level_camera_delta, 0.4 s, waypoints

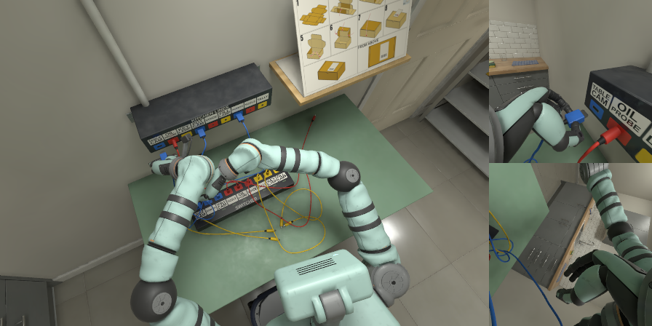R -171 687 277, -84 50 21, -25 0 -97, 23, tips 12 21 105, 18 57 105, 3 57 105. L -270 660 368, -22 68 70, 94 -3 33, 8, tips 15 -24 92, 15 -51 93, 5 -38 53. Base. Camera 1806, -3 88 47, 100 3 0

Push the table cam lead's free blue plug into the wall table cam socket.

R500500500500500500501t500500500i500500500 L496500506496500501492t503475483i506525478m500500500 B500500500
